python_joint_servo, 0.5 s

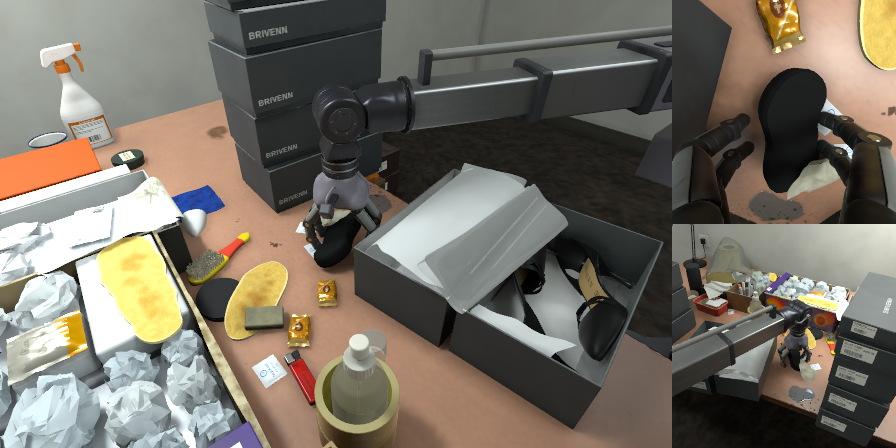R joints -64 174 178 0 -90 27, 411 748 19, 0 0 -100, 80 60 0, 74, tips 18 -45 147, 18 45 146, -18 46 146, -18 -45 146. Torso joints 685. Camera -38 1087 494, 64 -46 -61, -61 -79 -4
arm.servo_j([-1.121, 0.174, 0.178, 0.001, -1.574, 0.478])
arm.gripper.move(0.074)
arm.move_thumb(0.018, -0.045, 0.147)
arm.move_index(0.018, 0.045, 0.146)
arm.move_middle(-0.018, 0.046, 0.146)
arm.move_ring(-0.018, -0.045, 0.146)
torso.move(0.685)

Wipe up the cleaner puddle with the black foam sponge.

arm.servo_j([-1.121, 0.174, 0.178, 0.002, -1.577, 0.478])
arm.move_index(0.018, 0.045, 0.148)
arm.move_middle(-0.018, 0.045, 0.146)
torso.move(0.680)
